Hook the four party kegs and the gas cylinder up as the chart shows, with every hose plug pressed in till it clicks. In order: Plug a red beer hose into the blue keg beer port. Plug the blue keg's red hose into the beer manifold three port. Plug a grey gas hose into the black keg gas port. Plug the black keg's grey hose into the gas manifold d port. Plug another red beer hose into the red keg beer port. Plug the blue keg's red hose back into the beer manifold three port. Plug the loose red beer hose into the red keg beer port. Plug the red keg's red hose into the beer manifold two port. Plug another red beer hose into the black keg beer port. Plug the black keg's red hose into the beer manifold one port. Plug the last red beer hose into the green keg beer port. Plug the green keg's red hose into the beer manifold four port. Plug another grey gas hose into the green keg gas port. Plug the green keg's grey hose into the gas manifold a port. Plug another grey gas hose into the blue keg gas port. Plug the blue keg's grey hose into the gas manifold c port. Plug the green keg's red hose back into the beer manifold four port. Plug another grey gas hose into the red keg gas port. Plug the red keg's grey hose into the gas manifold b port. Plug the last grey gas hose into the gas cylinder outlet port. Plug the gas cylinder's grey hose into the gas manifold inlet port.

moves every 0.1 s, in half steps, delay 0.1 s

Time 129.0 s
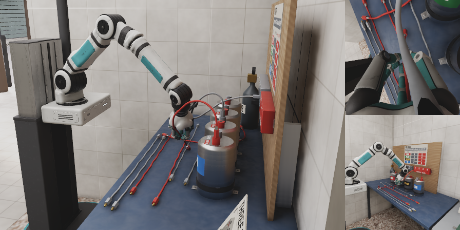C518 R512629591502585552495552415015t500485647i515496647m509513647r491512647l485495647e440517598

R432458547505476501500
R420478549506476503500m499499499
R415492550505476504500
R415498550504476502500
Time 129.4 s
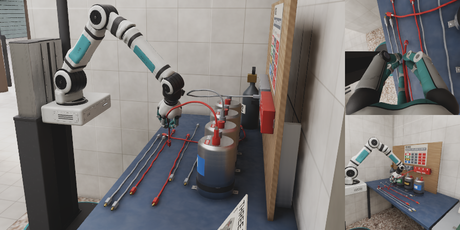C518 R497621602491583555509555417015t500485647i514496647m509513647r491512647l485495647e432508604

R414500551505476501500m500499500
R414500551505476501500
R413500549504476502500
R414500551504476502500r501500499
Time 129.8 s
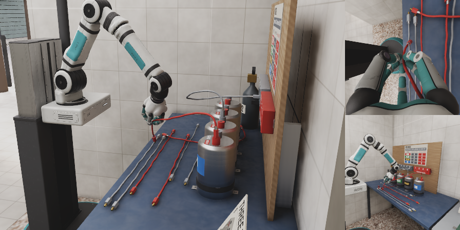C518 R478621613480582554524558422015t500485647i514496647m509513647r491512647l485495647e424501610

R418498550505476504500
R423498547505474504500
R434498541506468503500
R443500538506464503500
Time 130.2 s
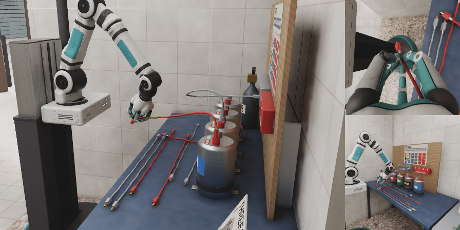C518 R460621624468579552537561430014t500485647i514496647m509512647r491512646l485495647e416497616

R450500537506464503500
R450498537506464503500
R450498537506464503500r500499500
R452500533506466503500m499499499
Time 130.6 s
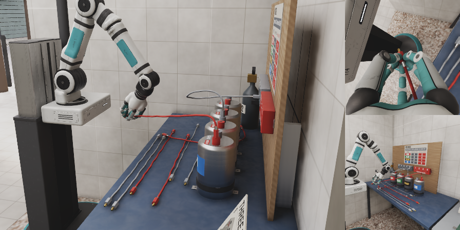C518 R449621631453576544554564446016t500485647i515496647m509513647r490514647l485495647e415496621

R466500525505476501500
R480500514503488501500r504496498
R493498504
Rr501500500
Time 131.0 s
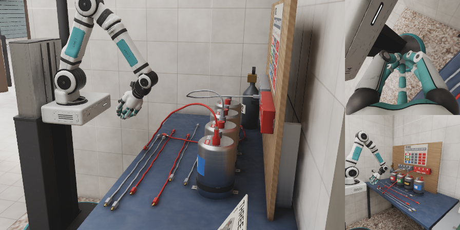C518 R443621636446575538561566456014t500485647i515496647m509512646r491512647l485495647e414495624

hold
hold
hold
R499500498500498500500
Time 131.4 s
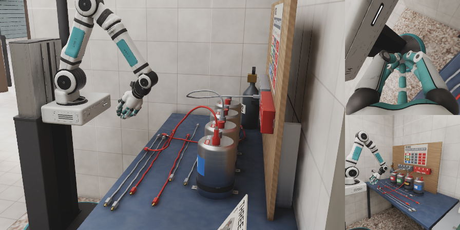C518 R443621636446575539560566456014t500485647i515496647m509512646r492512647l485495647e414495624

hold
hold
hold
hold
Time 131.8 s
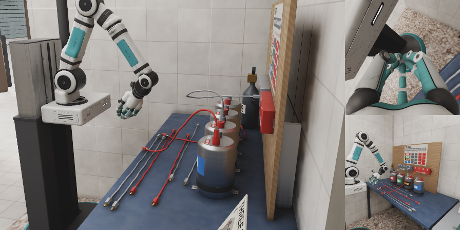C518 R443621636445575538561567457014t500485647i515496647m509512646r492512647l485495647e414495624

R483498507t500499500i501499500m501501500r499501500l499500500
R472498516
R468498521
R470498520r499501500
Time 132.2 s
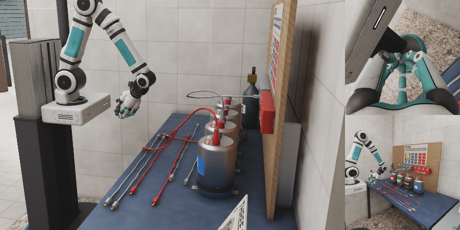C518 R439621638446575538561566457016t500484647i515495647m509513646r491513647l485495647e412494625

R476498514
R485498506
R492500502
hold
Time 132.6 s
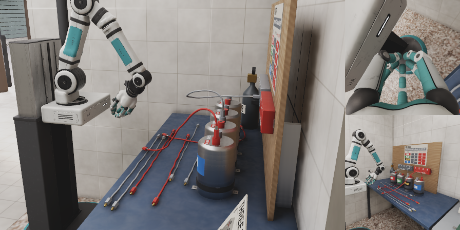C518 R435621641446575538561566457017t500484647i515495647m509513646r490514646l484495647e408493626

hold
R499498498
R504498500t500498500i502500500m501502500r499501500l499499500
R524500505501496497500t500495500i505498500m503504500r497504500l495498500
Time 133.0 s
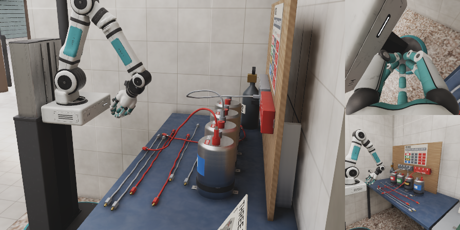C518 R435621641446575538561566457017t500484647i516495647m509513646r490514647l484495647e408493626

R548504511499490494500t500492500i508497500m505507500r495506500l492497500
R577506520493486492500t500490500i510497500m506509500r494509500l490497500
R596506525490484492500t500490500i510497500m506509500r494508500l490497500
R608506527486486492500
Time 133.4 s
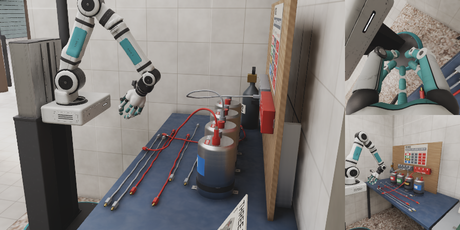C518 R448623645446578531567563460034t500474647i524492647m514520646r485520646l476492647e415495628

R613508527482490492500t500497500
R613510527481494491500
R613512522480498489500
R613518515480502489500
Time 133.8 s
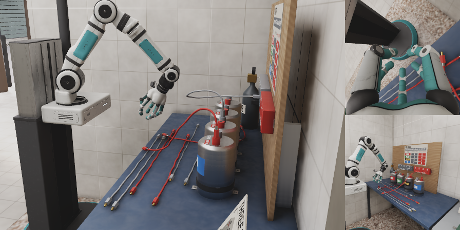C518 R474625650449584516573553457045t500469647i529491647m518525646r482524646l471491647e429502633

R612524506480506489500
R606530496481510491500
R599534486483512491500
R582532482488510491500
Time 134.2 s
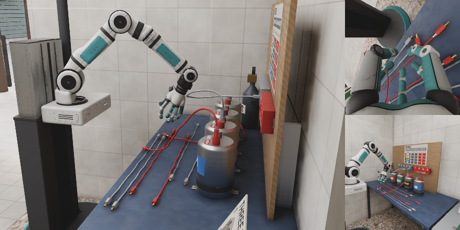C518 R498631651454589505574541446045t500469647i529491647m518525646r482524646l471491647e444513637

R562526482490508492500
R537516488
R518508492500502496500
R504502495501502497500
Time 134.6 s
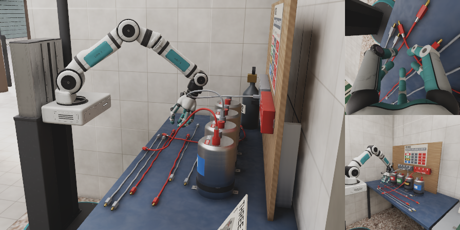C518 R511637649458591502572535441045t500469647i529491647m518525646r482524646l471491647e452522637

hold
hold
hold
R490486476500504496500
R481470451500510488500
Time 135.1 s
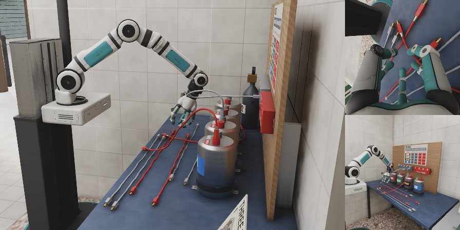C518 R511637648459591503572534440045t500469647i529491647m518525646r482524646l471491647e453523637

R470456425502518483500
R463446408500522479500
R460440396496524474500
R458440393496526470500
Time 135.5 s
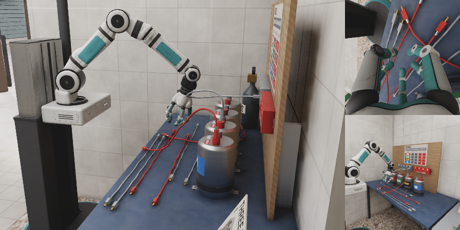C518 R506629633470595507568526432045t500469647i529491647m518525646r482524646l471491647e441510629

R455440392495528468500
R455438392492530467500
R456438394490530467500
R456440394488530468500
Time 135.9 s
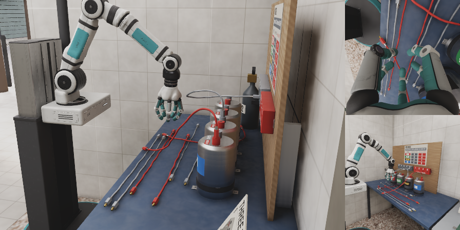C518 R497616610496600507556508417045t500469647i529491647m518525646r482524646l471491647e417496623

R456440394485530467500
R456440394484528465500
R456440394483528466500
R457442395479530468500
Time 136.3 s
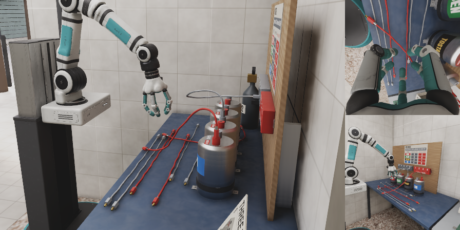C518 R489603586523597496535488407045t500469647i529491647m518525646r482524646l471491647e394490625

R458442397478530471500
R459444399478528471500
R465450409479524475500
R472458424483520482500
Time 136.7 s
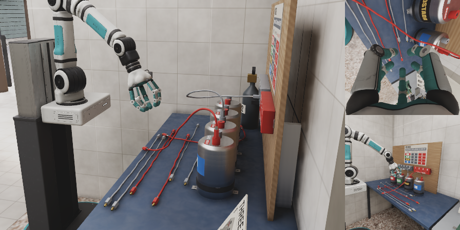C518 R480590562542587475509468406045t500470647i529491647m518525646r482524646l471491647e381490632

R479470445486514488500
R487480461490510492500
R492488479495506496500
hold
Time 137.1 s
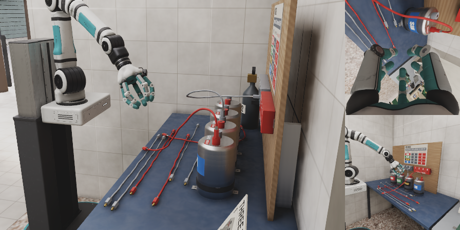C518 R475583549547579461494459409045t500470647i529491647m518525646r482524646l471491647e378490636

hold
hold
hold
hold
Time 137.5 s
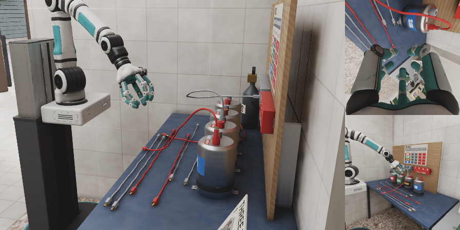C518 R475582548547578460493458410045t500470647i529491647m518525646r482524646l471491647e377490636

R502502499
hold
hold
hold
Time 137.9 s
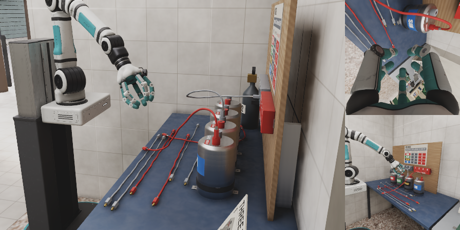C518 R475582548547578460493458410045t500470647i529491647m518525646r482524646l471491647e378490636

R502518520502496503500
R508540542508490509500
R513560562516482519500
R517572573523476528500
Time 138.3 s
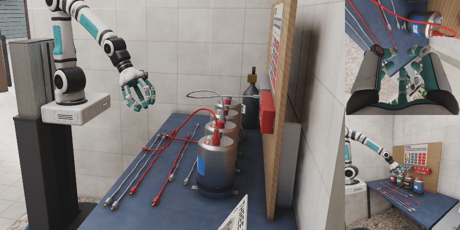C518 R477588555545582466500461408045t500470647i529491647m518525646r482524646l471491647e378490635

R518574575530472536500
R518570571532470539500
R517568569534470538500
R517568569536468537500
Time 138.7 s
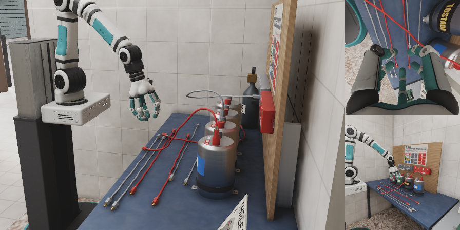C518 R480605572525597493527486405045t500470647i529491647m518525646r482524646l471491647e390490626

R517568569537468539500
R518568566537470536500
R516570563536472534500
R514570559536474534500
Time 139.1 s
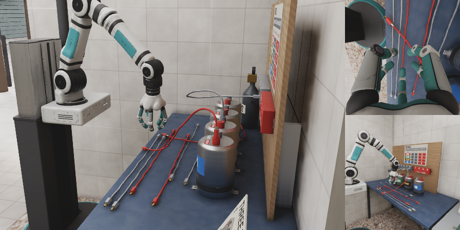C518 R483620588495597522548521415045t500470647i529491647m518525646r482524646l471491647e412496614

R510568545531480528500
R507562531524486521500
R502544515514492512500
R500524504507498505500
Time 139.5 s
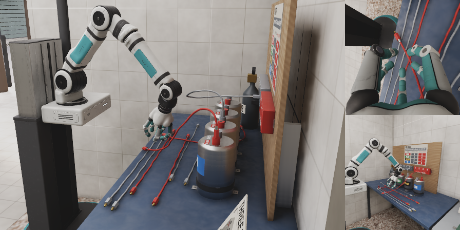C518 R485635597471588539552548429045t500470647i529491647m518525646r482524646l471491647e434509606

R498508501503500501500
hold
R497500499500500500500
hold
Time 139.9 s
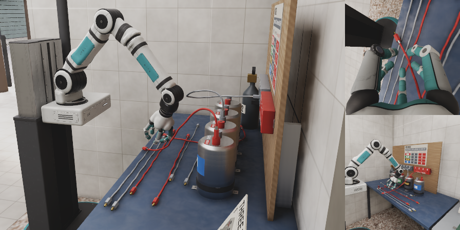C518 R485637598470587540552550431045t500470647i529491647m518525646r482524646l471491647e437512604

hold
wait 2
R498496501
hold
hold
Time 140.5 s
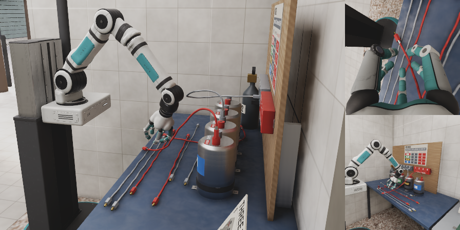C518 R485636598470586540552550431045t500470647i529491647m518525646r482524646l471491647e437512604

hold
R494524501500502500500
R490550506
R489558509500502500500
R490552506t500502500i498501500m500499500r501499500l502500500
